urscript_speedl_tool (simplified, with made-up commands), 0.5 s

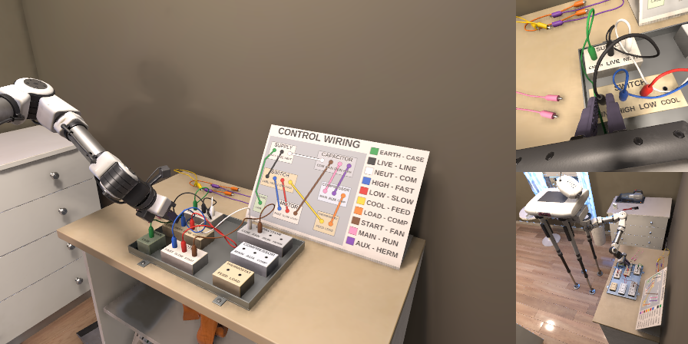R -236 504 869, 36 75 56, 84 0 -54, 14. Base. Camera 560, 0 39 92, 100 -1 0

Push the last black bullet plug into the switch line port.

speedl(in_tool([0.006, -0.001, -0.046, 0.00, 0.00, 0.00]), a=5)
rq_move(203)
set_base([0.000, 0.000, 0.000])
